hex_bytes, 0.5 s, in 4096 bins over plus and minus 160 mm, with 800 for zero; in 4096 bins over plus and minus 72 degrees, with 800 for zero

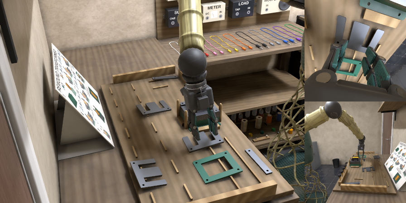R 136 643 897, 16 97 -16, 96 -12 25, 47. Camera 728, -3 51 86, 100 5 0

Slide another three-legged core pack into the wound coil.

8437D89607F880B811937
